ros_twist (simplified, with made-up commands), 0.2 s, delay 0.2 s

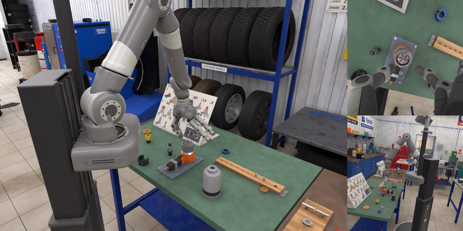R 383 300 160, 10 1 -99, 84 -54 8, 49, tips 0 -36 176, 30 125 157, 0 36 178, -30 125 157. Base. Camera 229 -784 752, 8 91 -40, 100 -9 -2

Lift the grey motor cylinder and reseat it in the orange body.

twist: {linear: {x: 0.008, y: 0.019, z: -0.004}, angular: {x: 0.05, y: 0.17, z: -1.14}}
gripper: {position: 0.070}
thumb: {thumb_x: 0.000, thumb_y: 0.000, thumb_z: 0.000}
index: {index_x: 0.000, index_y: 0.000, index_z: 0.000}
middle: {middle_x: 0.000, middle_y: 0.000, middle_z: 0.000}
ring: {ring_x: 0.000, ring_y: 0.000, ring_z: 0.000}
cmd_vel: {linear: {x: 0.000, y: 0.000}, angular: {z: 0.00}}
